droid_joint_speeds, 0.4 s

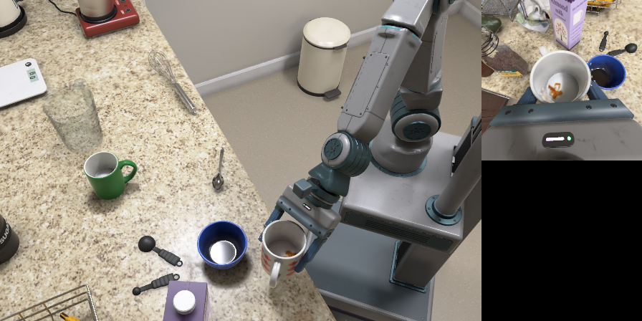R joints -12 10 60 123 113 -12 65, 267 488 121, 30 65 -70, 91 -42 0, 82. Torso joints 454. Camera 212 889 921, 20 -58 -79, -94 -33 0

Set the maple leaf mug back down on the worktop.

[-0.49, 0.07, -0.39, 0.21, -1.63, 0.09, 1.55, 0.35, 0.000]
